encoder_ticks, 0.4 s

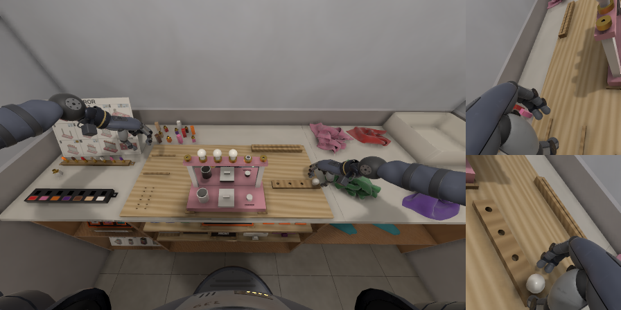R joints 89 72 -122 96 95 -21 -12, 511 -376 867, 0 1 -100, 87 50 0, 42, tips 15 18 124, 23 75 126, 6 75 125, -10 40 66, -21 39 59. L joints 108 67 -117 88 122 -50 -43, 563 357 1034, 1 0 -100, -64 77 0, 35, tips 16 -22 124, 23 -72 125, 6 -72 125, -10 -40 66, -21 -39 59. Torso joints 745. Base. Head 0 48. Camera 129 0 1454, 67 0 -74, 0 -100 0
3058,2873,661,3143,3126,1815,1908,42,15,18,124,23,75,126,6,75,125,-10,40,66,-21,39,59,3274,2814,719,3045,3434,1481,1557,35,16,-22,124,23,-72,125,6,-72,125,-10,-40,66,-21,-39,59,745,0,0,2048,2049,2594

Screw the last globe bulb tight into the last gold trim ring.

3040,2859,657,3130,3113,1834,1918,42,14,18,124,24,74,126,6,75,125,-10,40,65,-21,39,59,3274,2813,719,3045,3434,1481,1557,35,15,-22,124,23,-72,125,6,-71,125,-10,-40,65,-21,-39,59,745,0,0,2048,2049,2594
